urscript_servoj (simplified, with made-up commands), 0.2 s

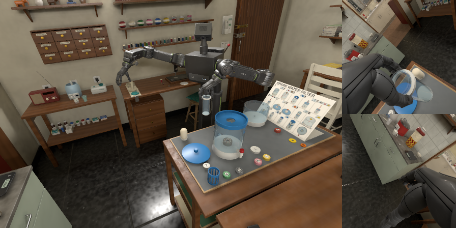R joints 124 58 -116 84 -89 61 -154, 611 -355 1133, 1 0 -100, 100 0 1, 81, tips 13 -10 103, 18 89 104, 3 90 105, -11 90 102, -24 88 86. L joints 74 76 -55 124 97 -71 2, 434 241 1088, -1 0 -100, -70 71 0, 53, tips 12 -7 105, 20 -73 106, 5 -73 105, -9 -35 48, -18 -35 43. Torso joints 721. Base. Camera 1334 706 1570, -65 -56 -52, -62 78 -7
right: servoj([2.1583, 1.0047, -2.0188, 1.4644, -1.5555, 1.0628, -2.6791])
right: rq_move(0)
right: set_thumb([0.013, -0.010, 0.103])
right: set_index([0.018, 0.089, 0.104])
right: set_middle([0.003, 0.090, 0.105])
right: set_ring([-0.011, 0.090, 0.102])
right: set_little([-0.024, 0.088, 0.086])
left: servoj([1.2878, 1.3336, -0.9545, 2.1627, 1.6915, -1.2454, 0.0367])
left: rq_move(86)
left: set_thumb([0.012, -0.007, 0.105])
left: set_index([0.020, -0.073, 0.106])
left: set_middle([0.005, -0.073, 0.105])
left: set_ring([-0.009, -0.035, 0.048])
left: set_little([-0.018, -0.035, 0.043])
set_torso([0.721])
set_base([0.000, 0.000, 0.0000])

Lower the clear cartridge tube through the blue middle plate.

right: servoj([2.1662, 1.0034, -2.0285, 1.4649, -1.5505, 1.0600, -2.6792])
left: servoj([1.4890, 1.3178, -0.9837, 2.0454, 1.6910, -1.3911, 0.1642])
left: rq_move(133)
left: set_thumb([0.014, -0.025, 0.103])
left: set_index([0.019, -0.063, 0.105])
left: set_middle([0.005, -0.063, 0.104])
